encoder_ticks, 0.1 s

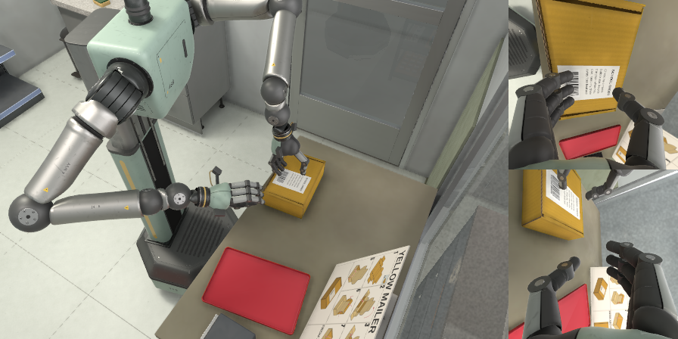R joints -47 55 5 139 0 -13 55, 441 -233 1001, 84 43 -33, 39 -7 92, 39, tips 0 -29 145, 23 28 146, 0 28 146, -23 28 146. L joints 103 2 -116 97 -61 -5 -6, 516 -54 956, 25 -5 -97, 95 -18 25, 60, tips 0 40 145, 23 -38 146, 0 -38 147, -23 -38 146. Torso joints 800. Base. Camera 645 -867 1934, -20 61 -77, 96 28 -3
1512,2671,2107,3626,2048,1897,2671,39,0,-29,145,23,28,146,0,28,146,-23,28,146,3219,2068,729,3157,1351,1989,1984,60,0,40,145,23,-38,146,0,-38,147,-23,-38,146,800,0,0,2048

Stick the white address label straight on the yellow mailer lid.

1512,2671,2107,3627,2048,1895,2670,40,0,-29,145,23,28,146,0,28,146,-23,28,146,3265,2132,741,3223,1339,2009,1982,60,0,40,145,23,-38,146,0,-37,147,-23,-37,146,800,0,0,2048
